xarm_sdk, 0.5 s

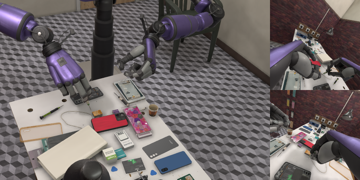R 700 -420 98, 16 30 -94, 98 4 18, 0, tips 26 70 217, 41 92 218, 11 97 219, -17 75 98, -39 74 89. L 695 -217 173, 3 -93 -38, -100 -4 0, 10, tips 30 -56 195, 30 -109 198, 11 -76 130, -17 -70 115, -37 -68 104. Camera 1810 -852 1126, -65 42 -64, 48 87 8
right.set_servo_cartesian([700.1, -420.2, 98.4, 169.3, -16.6, 95.1])
right.set_gripper_position(0)
right.move_thumb(26.2, 70.0, 217.3)
right.move_index(41.2, 91.8, 218.3)
right.move_middle(11.0, 96.9, 219.3)
right.move_ring(-17.5, 75.3, 97.9)
right.move_little(-38.7, 73.8, 89.1)
left.set_servo_cartesian([694.6, -216.9, 173.1, 179.9, -68.0, -87.9])
left.set_gripper_position(53)
left.move_thumb(29.7, -55.9, 195.1)
left.move_index(30.1, -109.3, 198.4)
left.move_middle(11.0, -75.9, 129.7)
left.move_ring(-17.1, -70.3, 115.1)
left.move_little(-37.4, -68.2, 103.8)

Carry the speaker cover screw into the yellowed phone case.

right.set_servo_cartesian([700.3, -419.6, 104.0, 169.3, -16.6, 95.1])
right.move_thumb(24.2, 76.4, 215.4)
right.move_index(40.6, 90.1, 217.6)
right.move_middle(10.1, 89.8, 216.1)
right.move_ring(-17.7, 75.7, 97.2)
right.move_little(-37.9, 73.7, 89.3)
left.set_servo_cartesian([694.6, -216.8, 173.0, 179.9, -68.0, -87.9])
left.set_gripper_position(50)
left.move_thumb(29.8, -56.1, 195.1)
left.move_index(30.0, -108.7, 198.2)
left.move_middle(10.8, -76.6, 129.8)
left.move_ring(-17.2, -70.3, 115.1)
left.move_little(-36.9, -68.1, 103.7)
